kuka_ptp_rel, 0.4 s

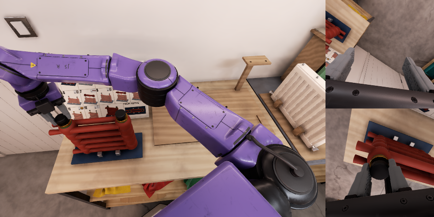R joints 100 -8 89 50 61 116 17, 552 91 271, 1 0 -100, 5 -100 0, 35. L joints 169 2 -19 86 33 -100 12, 470 372 460, 0 0 -100, 0 100 0, 94. Torso joints 836. Base. Head -33 52. Camera 115 -41 695, 52 -34 -79, -54 -84 0

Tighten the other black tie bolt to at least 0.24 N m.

R: PTP_REL {A1 -2.79, A2 -0.52, A3 4.86, A4 -0.80, A5 -7.31, A6 3.69, A7 45.88}
R: GRIP(26.0)
L: PTP_REL {A1 -0.14, A2 0.09, A3 -0.04, A4 -0.05, A5 -0.06, A6 0.11, A7 -0.10}
